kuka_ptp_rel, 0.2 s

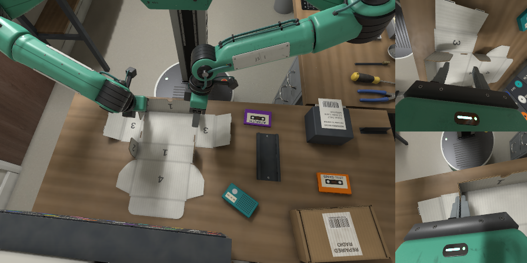R joints 94 29 -113 101 -71 77 -115, 490 -106 60, -35 0 -94, 0 100 0, 2. L joints 95 39 -106 119 72 -67 -6, 533 110 107, 26 -13 -96, 96 1 26, 58. Torso joints 633. Base. Camera 857 179 752, -38 -9 -92, -10 99 -5

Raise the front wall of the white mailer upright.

R: PTP_REL {A1 -2.66, A2 -2.12, A3 1.13, A4 -7.76, A5 6.75, A6 6.05, A7 -5.87}
R: GRIP(0.0)
